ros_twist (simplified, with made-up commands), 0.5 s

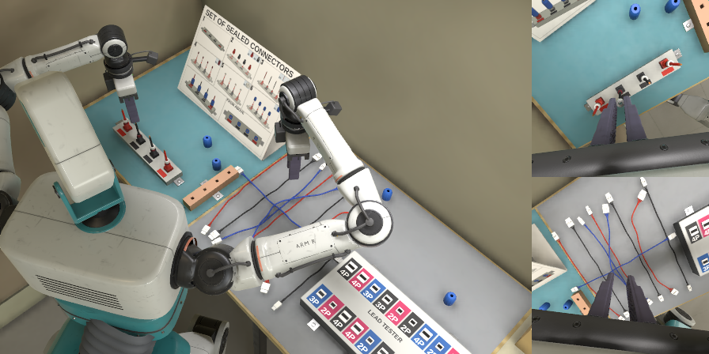R 384 -319 194, 0 0 -100, -94 -34 0, 24. L 497 154 131, 0 0 -100, -83 -56 0, 14. Base. Camera -412 -464 1278, 57 15 -81, 26 -97 0

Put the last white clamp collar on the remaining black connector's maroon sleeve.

right_twist: {linear: {x: 0.000, y: 0.000, z: 0.000}, angular: {x: 0.00, y: 0.00, z: 0.00}}
right_gripper: {position: 0.024}
left_twist: {linear: {x: -0.001, y: 0.001, z: -0.069}, angular: {x: 0.00, y: 0.00, z: 0.00}}
left_gripper: {position: 0.010}
cmd_vel: {linear: {x: 0.000, y: 0.000}, angular: {z: 0.000}}
